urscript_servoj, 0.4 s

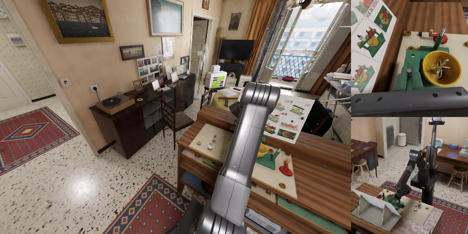R joints -6 53 56 132 -71 99, 713 -50 134, 16 -69 -70, -97 -22 0, 9. Torso joints 514. Base. Camera -94 51 687, 68 47 -57, 57 -82 0
servoj([-0.0988, 0.9311, 0.9785, 2.2992, -1.2445, 1.7345])
rq_move(234)
set_torso([0.514])
set_base([0.000, 0.000, 0.0000])

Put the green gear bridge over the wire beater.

servoj([-0.0157, 0.7598, 1.1568, 2.2864, -1.1736, 1.6775])
rq_move(255)
set_base([0.000, 0.000, 0.0003])
